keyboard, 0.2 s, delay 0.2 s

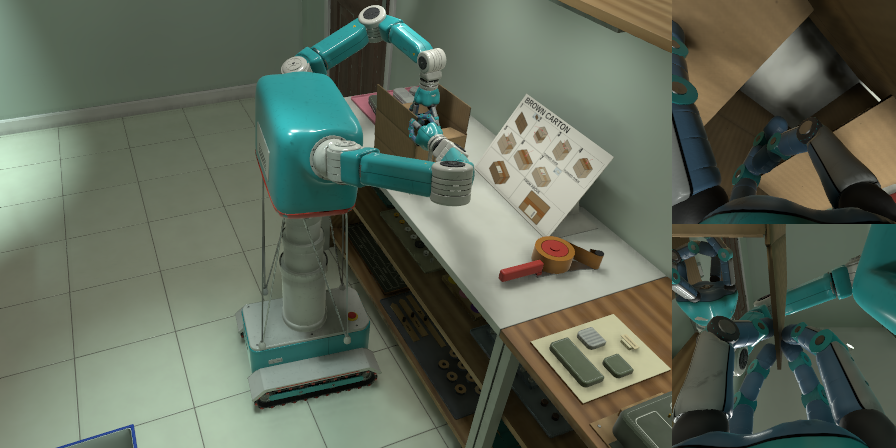R 256 851 1594, -39 0 92, -66 -70 -28, 9, tips 0 -17 122, 7 0 124, 0 5 124, -16 0 122. L 313 932 1753, 1 100 0, 92 -1 40, 0, tips 0 -21 89, 88 0 115, 0 -5 117, -90 0 113. Base. Camera 1112, 1 61 79, 100 -2 0

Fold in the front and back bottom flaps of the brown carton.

R> d3 w1 k1 j2 x9 thumb 0 1 -1 index -2 0 -4 middle 0 -2 -5 ring 2 0 -3
